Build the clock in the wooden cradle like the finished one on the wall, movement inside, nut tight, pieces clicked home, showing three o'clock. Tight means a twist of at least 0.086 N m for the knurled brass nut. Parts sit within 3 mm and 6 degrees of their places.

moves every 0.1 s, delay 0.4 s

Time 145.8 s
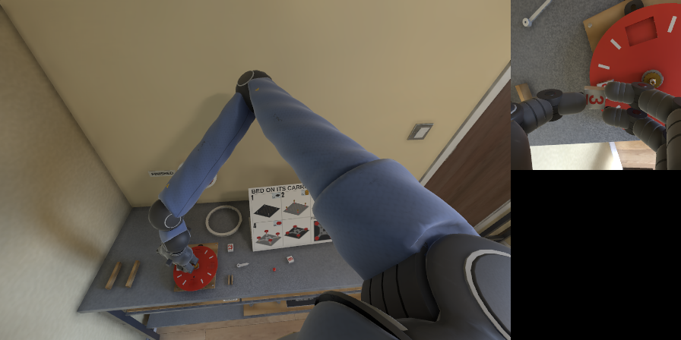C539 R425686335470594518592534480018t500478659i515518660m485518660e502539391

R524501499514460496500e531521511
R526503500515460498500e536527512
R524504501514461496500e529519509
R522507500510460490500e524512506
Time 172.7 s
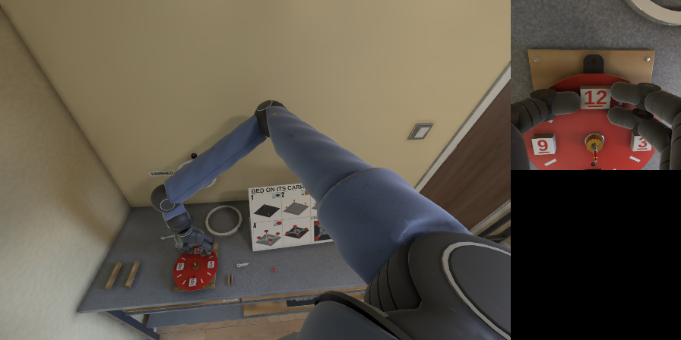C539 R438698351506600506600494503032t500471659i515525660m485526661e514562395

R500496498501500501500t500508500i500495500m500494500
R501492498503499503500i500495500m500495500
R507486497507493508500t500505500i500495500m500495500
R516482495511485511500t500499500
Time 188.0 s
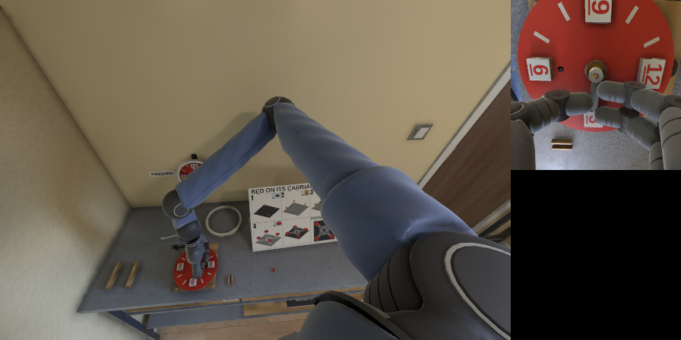C539 R446696337500600500494500600002t500486659i515511661m485510660e520560397

Rt500500499i500499500m500499500
R500500499t500498500i500502500m500502500
Rt500497500i500504500m500503500
Rt500496500i500505500m500505500
Rt500495500i500508500m500508500
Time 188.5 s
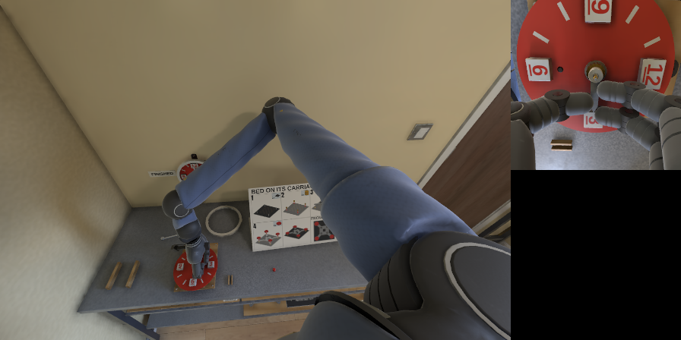C539 R446696337500600500494500600002t500486659i515511661m485510660e520560397

R499497498m500507500
R499495498
R500493499
R500491499
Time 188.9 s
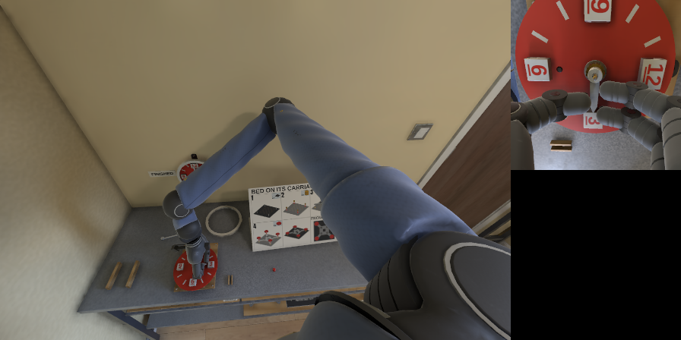C539 R446696337500600500494500600008t500482658i515514660m485513660e521560397

R499489499
R498489499
R494492498
R489495497
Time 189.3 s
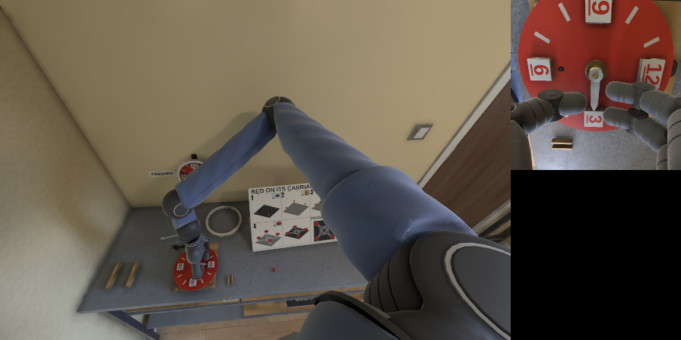C539 R446695337500600500494500600018t500479658i515520660m485519660e521560397

R486497497
R485498497501500500500e486497497
R487499497
R490499497
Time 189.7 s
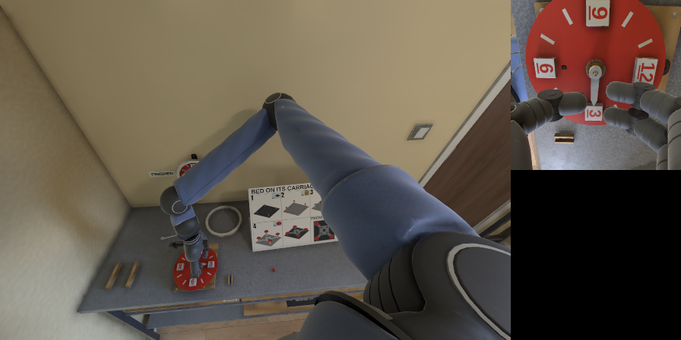C539 R445691337500600500494500600018t500479658i515520660m485519660e520557397

R494498499
hold
hold
R500499498
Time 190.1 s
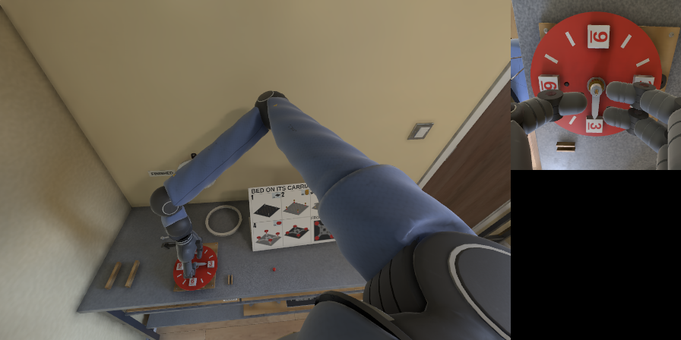C539 R440690336500600500494500600018t500479658i515520660m485519660e514555396

hold
hold
R501499498t500506500i500495500m500495500
R502498497
R502498496t500506500i500495500m500495500
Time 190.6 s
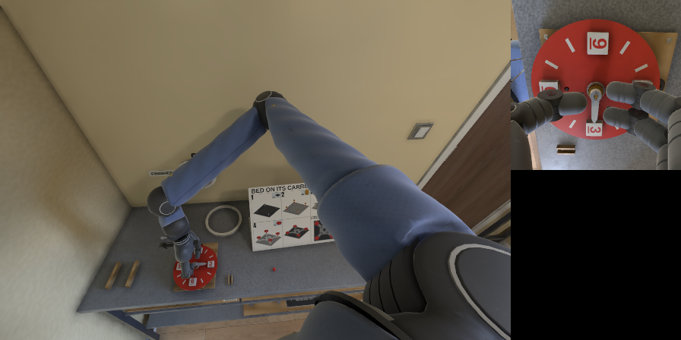C539 R438690336500600500494500600018t500479658i515520660m485519660e513555395

R502498497i500494500m500495500
Rt500503500i500495500m500495500
R500499498t500503500i500494500m500495500
R499502498t500504500i500495500m500495500
R500505499t500504500m500496500
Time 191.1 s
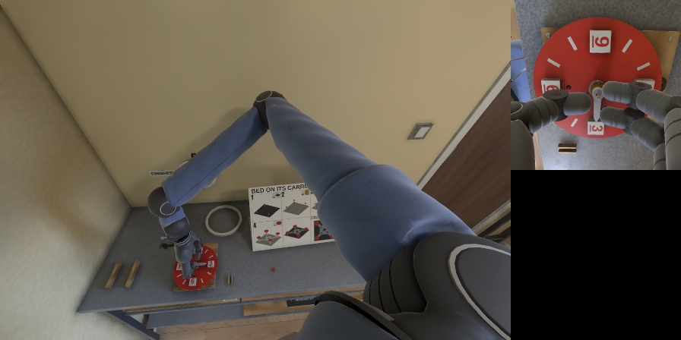C539 R439690335500600500494500600008t500485658i515515660m485515660e513555395

R500507499t500501499i500498499m500499499
R500507499t500507495i500493496m500494496
R500507498t500514490i500487492m500488493
R500506498t500518488i500484490m500485491
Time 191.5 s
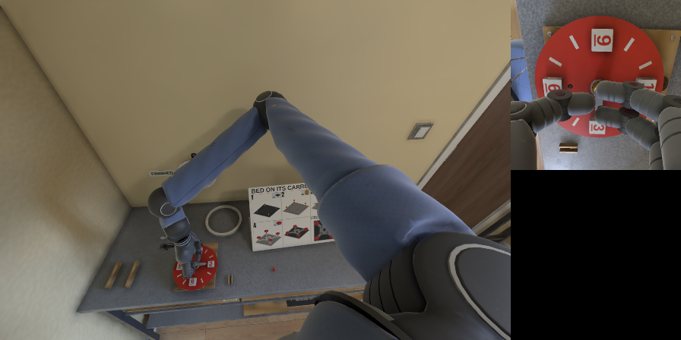C539 R439690335500600500494500600000t500488659i515509661m485509660e513555395

R500504499t500513492i500489493m500489494
R500504500t500508495i500492496m500493496
R499507500t500505497i500495497m500496498
R499509500t500501500i500498499m500499500
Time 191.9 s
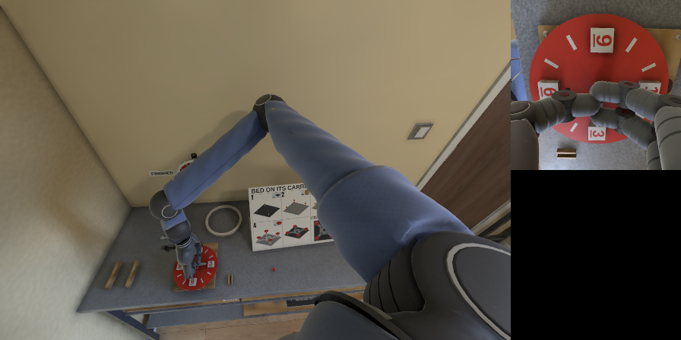C539 R439693335500600500494500600000t500493656i515505659m485505658e513558395

R500512500t500498502i500502501m500502501
R500514500i500501501m500501501
R500516500t500506499i500495498m500495498
R500517500t500513495i500490495m500490495
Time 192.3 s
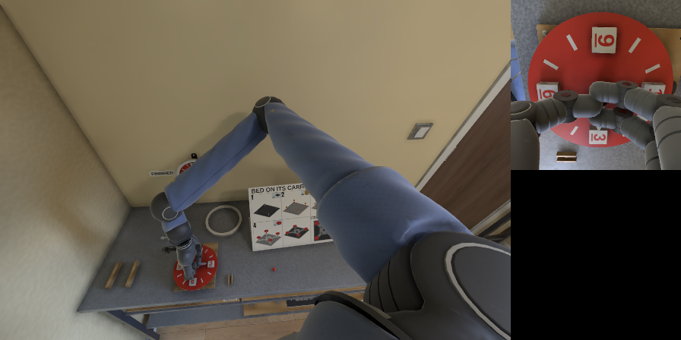C539 R439695335500600500494500600000t500494654i515503658m485503657e513560396

R500517500t500514495i500489496m500489496
R500515500i500489496
R500509501i500489497
R500503501m500490497
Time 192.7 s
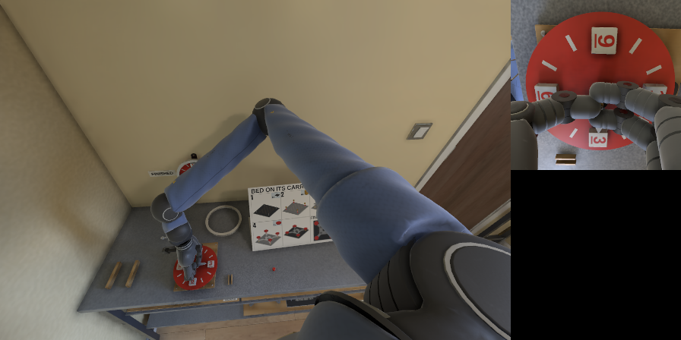C539 R438696335499600501494499600000t500494651i515503655m485503655e512561396

R500498501t500514496i500488496m500489496
R500493500
R500490500t500515493i500488493m500489494
R500487500t500515491m500488493
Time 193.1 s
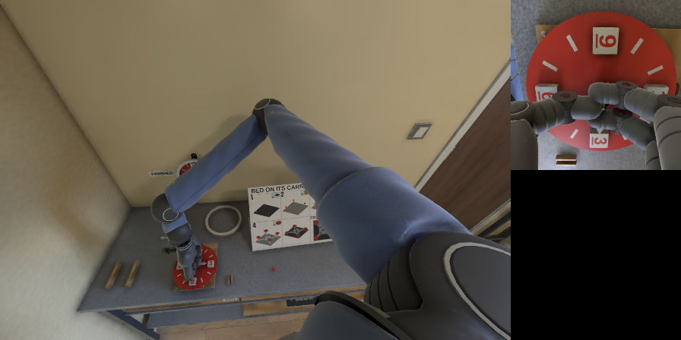C539 R438696335499600501494499600000t500494651i515501655m485502655e512561396

R500487500t500516489i500487491m500487492
R500488500
R499493499t500500501i500502500m500501500
R499497498t500498502i500503501m500502501
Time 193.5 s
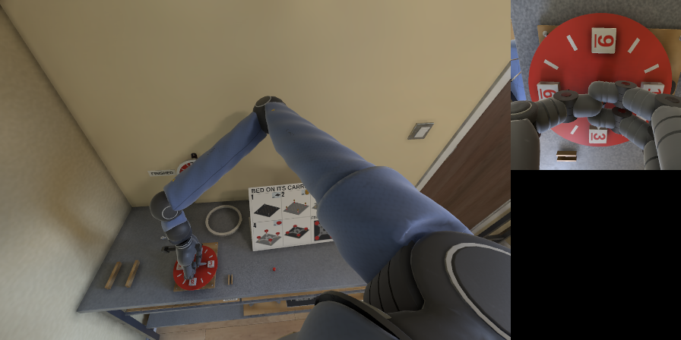C539 R439694335500600500494500600000t500495655i515501658m485502658e513559395

Rt500500501i500501499m500501499
Rt500503498i500498498m500498498
Rt500501499i500499499m500499499
R499499499t500500499i500500499m500500499
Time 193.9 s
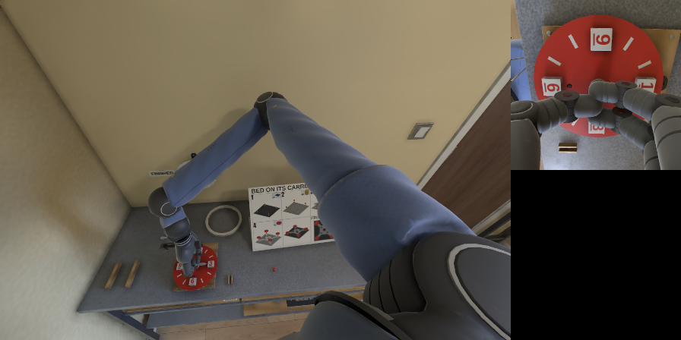C539 R439690335500600500494500600000t500495656i515503659m485503658e514556396

R497499501t500494501i500505500m500505500
R496499503t500486503i500513502m500513502
Rt500482504i500517502m500517502
Rt500487502
Rt500494500i500506500m500506500
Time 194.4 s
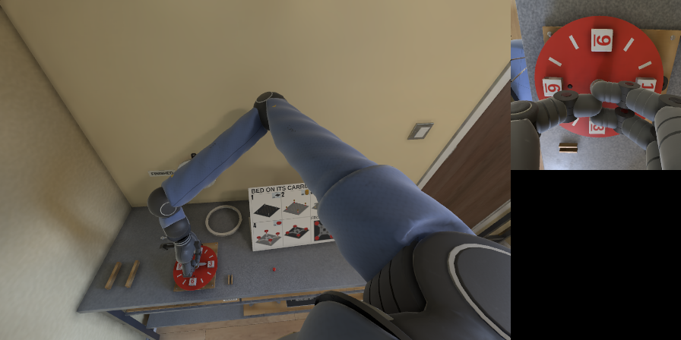C539 R439690335500600500494500600000t500495656i515505659m485505658e514556396

Rt500499500
hold
hold
Rm500499500
